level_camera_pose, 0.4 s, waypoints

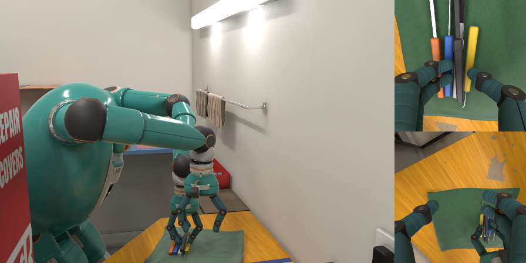R 10 427 943, -1 100 0, -98 -1 18, 61, tips 0 -39 145, 12 39 147, -12 38 147. L -41 545 1112, 0 100 0, 99 0 -17, 20, tips 0 19 146, 12 -19 147, -12 -18 147. Base. Camera 1276, 0 18 98, 100 0 0
R502607486499600500402499518061t500500500i500500500m500500500 L490636528500600500599500483020t500500500i500500500m500500500 B500500500

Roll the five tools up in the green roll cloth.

R499608487499600500402499518035t500514500i500486500m500486500 L490634528500600500599500483026t500504500i500498500m500497500
